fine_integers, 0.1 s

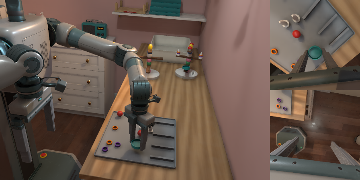R 343 -411 226, 0 0 -100, 0 -100 0, 128. L 613 -150 45, 1 0 -100, 79 -62 1, 53. Base. Camera 685 -894 698, -11 88 -47, 99 16 5
34289,-41096,22606,-31400,6,34,12800,61277,-15011,4468,28232,13706,164,5288,0,0,0

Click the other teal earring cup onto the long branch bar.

34297,-41010,22643,-31422,7,26,12800,60965,-8615,6759,28346,13598,4,3757,-7,-10,-5
